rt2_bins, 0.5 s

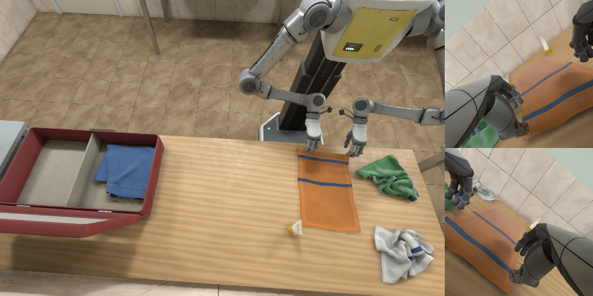R 404 -121 87, 25 -1 -97, 97 -1 25, 40, tips 14 23 134, 25 79 135, 6 79 136, -11 80 132. L 417 75 86, 25 0 -97, -97 1 -25, 41, tips 14 -22 134, 25 -79 135, 7 -79 135, -11 -79 131. Base. Camera 969 -557 1117, -45 -2 -89, -6 100 1

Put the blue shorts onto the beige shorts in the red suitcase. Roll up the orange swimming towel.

0 122 127 115 128 147 121 186 128 129 127 128 125 128 128 125 128 128 125 128 125 127 115 128 145 122 196 129 123 128 128 133 128 128 133 128 128 133 128 128 128 128
